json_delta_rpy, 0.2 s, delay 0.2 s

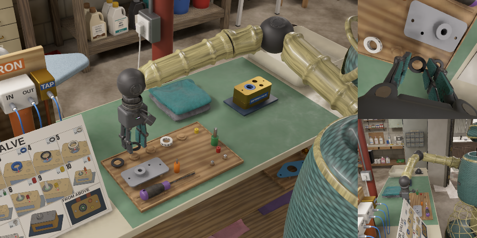R 727 179 75, 0 0 -100, 3 100 0, 40. Base. Camera -243 816 1043, 61 -52 -60, -63 -77 3

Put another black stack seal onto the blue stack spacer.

{"arm": {"position": {"x": 0.4, "y": 0.1, "z": 5.7}, "grip": 0.32}}
